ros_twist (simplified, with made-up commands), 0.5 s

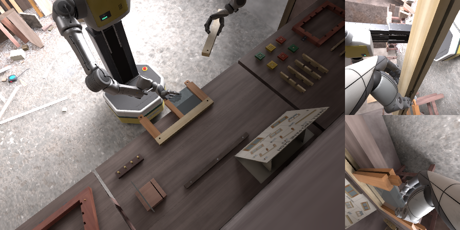R 632 47 12, 75 60 26, 30 4 -95, 19, tips 16 33 134, 25 68 135, 7 68 135, -11 68 131. L 499 461 151, 41 -65 -64, 84 54 0, 41, tips 14 -22 134, 25 -79 135, 7 -79 135, -11 -73 131. Base. Camera 1328 -425 1388, -40 23 -89, 63 77 -8

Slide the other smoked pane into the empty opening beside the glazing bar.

right_twist: {linear: {x: -0.082, y: -0.028, z: 0.036}, angular: {x: 0.00, y: 0.00, z: 0.00}}
right_gripper: {position: 0.019}
right_thumb: {thumb_x: 0.000, thumb_y: 0.000, thumb_z: 0.000}
right_index: {index_x: 0.000, index_y: 0.000, index_z: 0.000}
right_middle: {middle_x: 0.000, middle_y: 0.000, middle_z: 0.000}
right_ring: {ring_x: 0.000, ring_y: 0.000, ring_z: 0.000}
left_twist: {linear: {x: 0.000, y: 0.000, z: 0.000}, angular: {x: 0.00, y: 0.00, z: 0.00}}
left_gripper: {position: 0.026}
left_thumb: {thumb_x: 0.000, thumb_y: 0.000, thumb_z: 0.000}
left_index: {index_x: 0.000, index_y: 0.000, index_z: 0.000}
left_middle: {middle_x: 0.000, middle_y: 0.000, middle_z: 0.000}
left_ring: {ring_x: 0.000, ring_y: 0.000, ring_z: 0.000}
cmd_vel: {linear: {x: 0.000, y: 0.000}, angular: {z: 0.000}}
